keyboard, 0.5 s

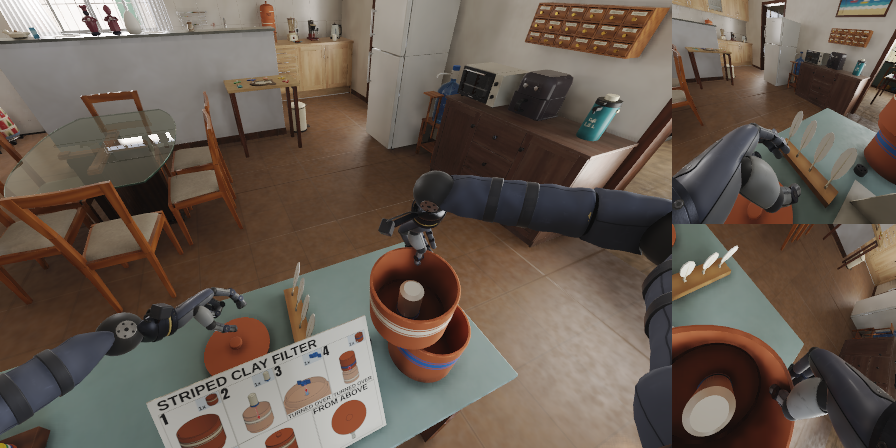R 204 492 435, 39 89 -25, -32 39 87, 0, tips 28 45 120, 20 59 128, 4 45 120, -12 46 119, -27 48 109. L -242 598 346, 71 71 2, -3 5 -100, 45, tips 15 -17 124, 24 -77 125, 6 -77 125, -10 -40 66, -21 -39 60. Base. Head -12 41. Camera 800, 0 66 75, 100 0 0

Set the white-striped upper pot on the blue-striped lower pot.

R> thumb -1 0 0 L> d76 r65 s18 i4 e3 j6
